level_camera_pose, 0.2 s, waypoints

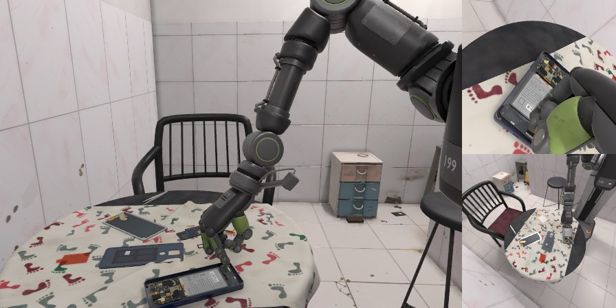R -10 342 539, 14 99 -3, -92 12 -38, 0, tips 24 47 76, 20 55 110, 6 50 71, -12 46 64, -27 44 58. Camera 383, 0 26 97, 100 1 0
R498586385514599497408512462000t500500500i500500500m500500500r500500500l500500500

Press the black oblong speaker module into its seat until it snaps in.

R498588385493600494411492455000t498500500i500497499
